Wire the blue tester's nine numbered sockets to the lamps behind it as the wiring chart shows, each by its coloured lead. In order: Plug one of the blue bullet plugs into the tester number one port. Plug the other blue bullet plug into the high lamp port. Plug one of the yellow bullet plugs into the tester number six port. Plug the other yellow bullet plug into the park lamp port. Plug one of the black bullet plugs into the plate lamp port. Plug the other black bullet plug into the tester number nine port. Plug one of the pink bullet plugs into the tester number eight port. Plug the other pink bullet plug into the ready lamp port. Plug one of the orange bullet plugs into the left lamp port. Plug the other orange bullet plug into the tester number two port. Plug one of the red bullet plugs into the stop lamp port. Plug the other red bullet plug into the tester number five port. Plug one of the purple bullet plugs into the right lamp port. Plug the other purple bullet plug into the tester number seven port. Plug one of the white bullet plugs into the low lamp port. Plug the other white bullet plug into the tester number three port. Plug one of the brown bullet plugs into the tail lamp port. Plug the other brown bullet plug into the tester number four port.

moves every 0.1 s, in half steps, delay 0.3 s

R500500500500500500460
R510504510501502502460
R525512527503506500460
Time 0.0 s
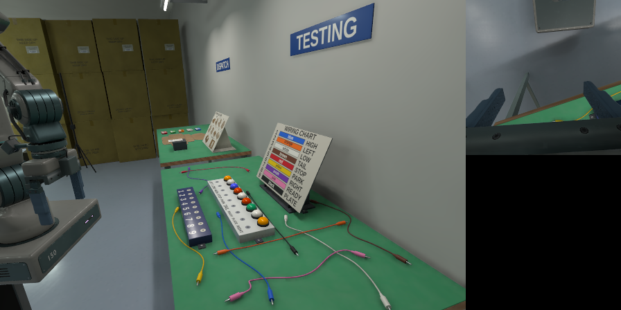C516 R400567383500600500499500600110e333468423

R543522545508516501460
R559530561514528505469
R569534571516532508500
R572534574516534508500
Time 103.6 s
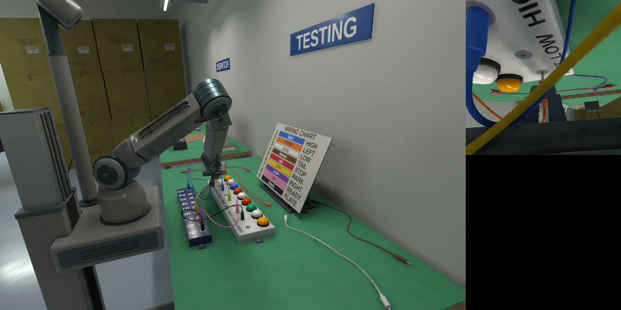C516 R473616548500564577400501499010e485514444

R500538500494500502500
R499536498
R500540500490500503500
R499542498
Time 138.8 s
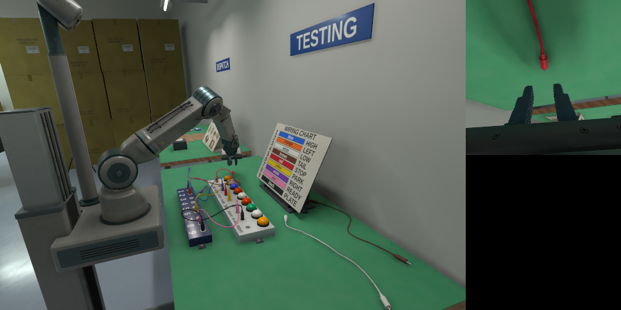C516 R493615596501576565400501501027e476519488

R498516501501498502500
R498534504500498503500
R498542504500498503500
R496538505
R498534501500498500500
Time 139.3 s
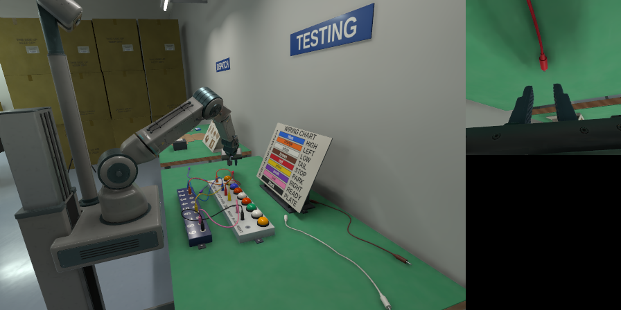C516 R493619597500576565400500501027e477522489

R500528500
R500520500
R500514500
R500508500
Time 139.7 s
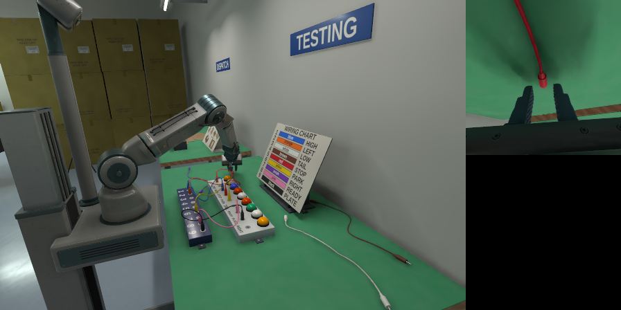C516 R492626597499576564400499499027e479528491

hold
R500502500500500500473
hold
hold
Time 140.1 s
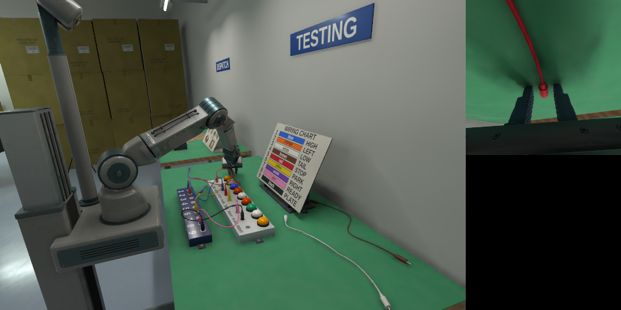C516 R492628597499576565400499499027e479529491

hold
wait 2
R498484494
R496462488496500498500
R493432480488498494500
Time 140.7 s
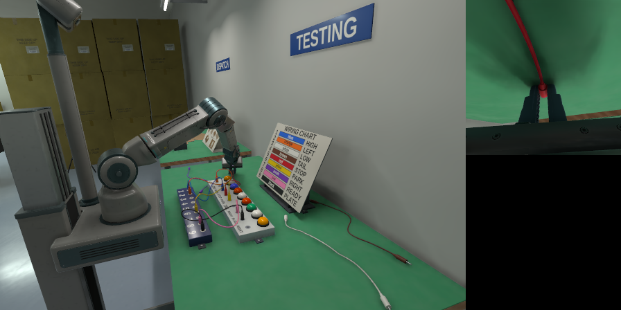C516 R492628597499576565400499499010e479529491

R491414474481496491500
R490404465475496489500
R487406455471494487500
R481410444471494487500
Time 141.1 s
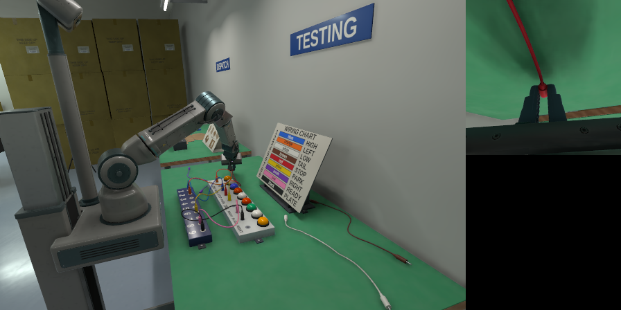C516 R491618594501580560400502498010e473516490

R476418431469494488500
R473434416468494486500
R469450404466492488500
R466468396465492489500
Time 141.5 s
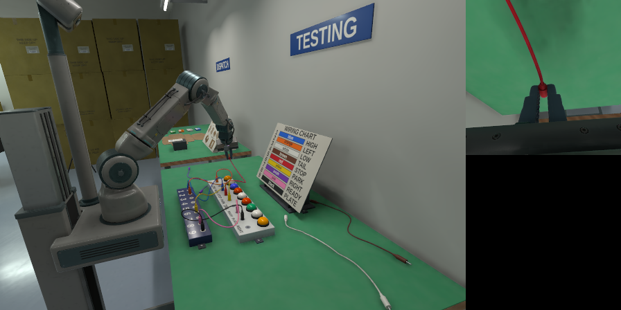C516 R487597582507591541401511492010e458497487

R465480392465492489500
R461490390465492489500
R462492387463492490500
R463494388463492490500
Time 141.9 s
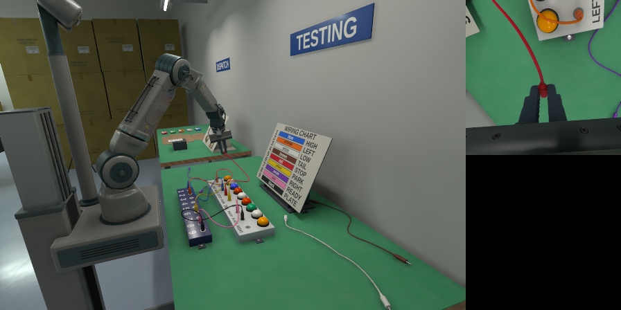C516 R480589560514597519403517483010e445485480

R463494388463492490500
R463496388461492491500
R461496390461492491500
R461496390462492493500
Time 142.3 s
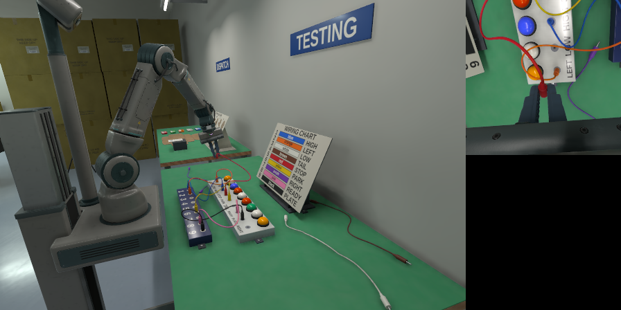C516 R473587540521598497405519474010e434478474

R461496390461492494500
R461500390461492494500
R461506392461492494500
R461520397462494496500
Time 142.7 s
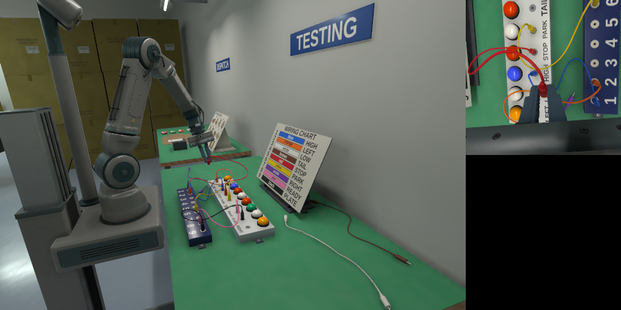C516 R465586516527592473408517464010e426474470

R466540406463494497500
R474562427465494496500
R482576449468496496500
R490576473474496499500
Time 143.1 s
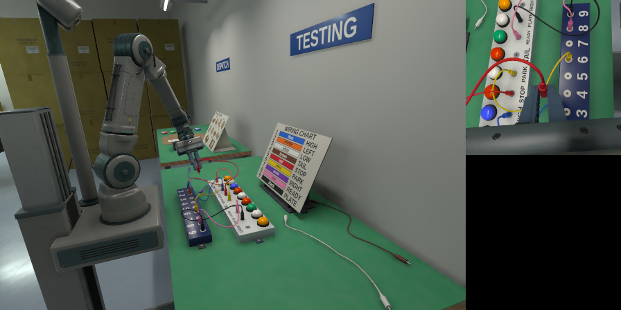C516 R457589494533580451411509455010e424474471

R495566489480498500500
R498550497489498498500
R499536498
R499520498500500500500
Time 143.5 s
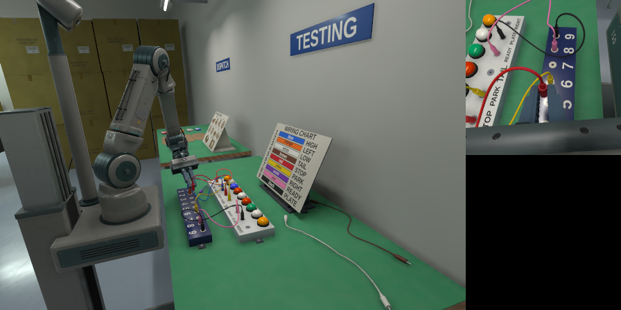C516 R454604484536567436413500451010e435485490

hold
hold
hold
R503506500
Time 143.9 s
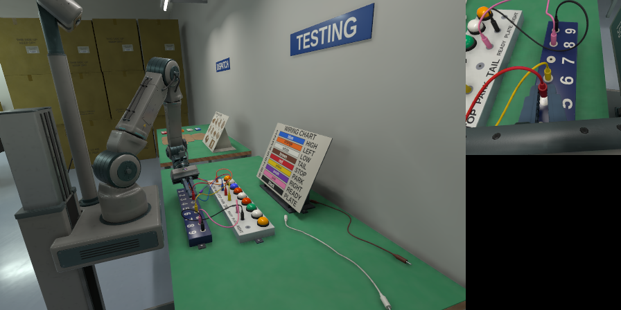C516 R454611484537565433413499451010e438490495

R503516500
R503518500
R500518500
R500518500502500499500
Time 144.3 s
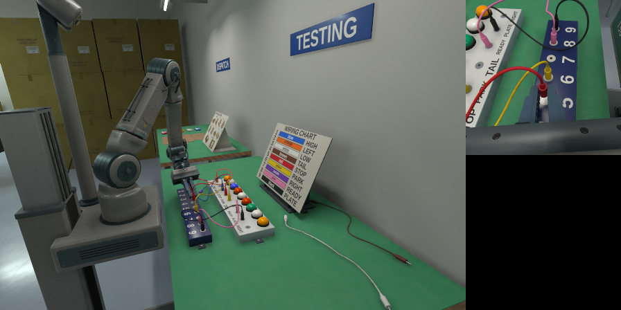C516 R454612484537565433413499451010e439491496

R500520500
R500524500
R500528500
R500530500504500502500
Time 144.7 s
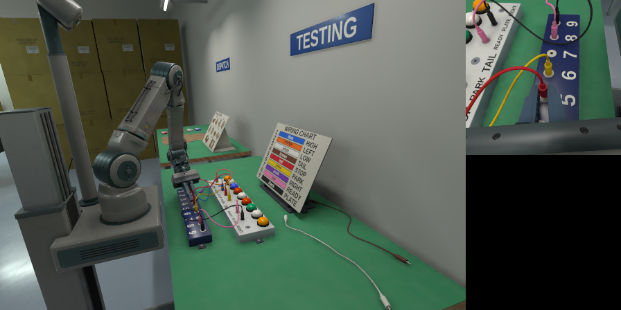C516 R454616484537564433413500451010e440494499

R500530500
R501530502
R501528502508500507500
hold
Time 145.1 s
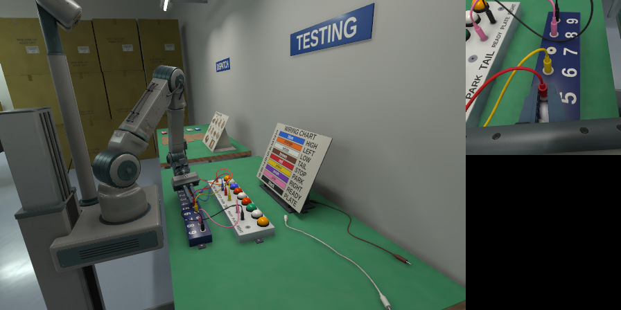C516 R454619484538563433413501451010e441497502

hold
R500518500506500505500
R500510500505500504500
R500502500
R500496500504500502500
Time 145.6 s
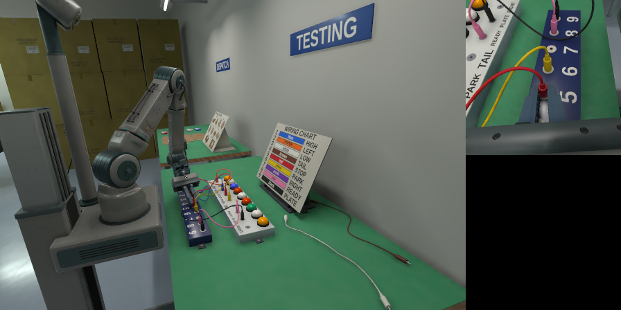C516 R454619484538563432413500451010e441497502

R500494500501500502500
hold
hold
R500494500499500498517
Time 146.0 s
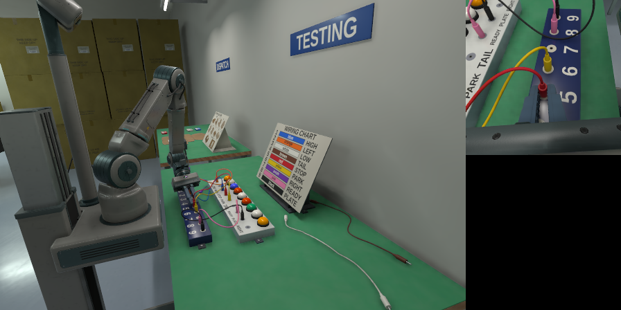C516 R454619484537565434413500451010e441496501

hold
hold
hold
R500500503
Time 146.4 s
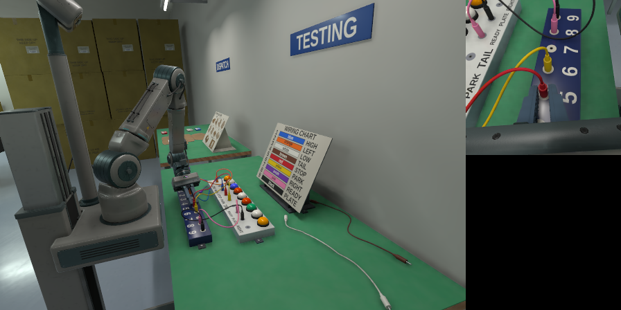C516 R454618484538564433413500451027e441495501

R493486515
R484468529
R475444543503500500500
R471424551507500502500
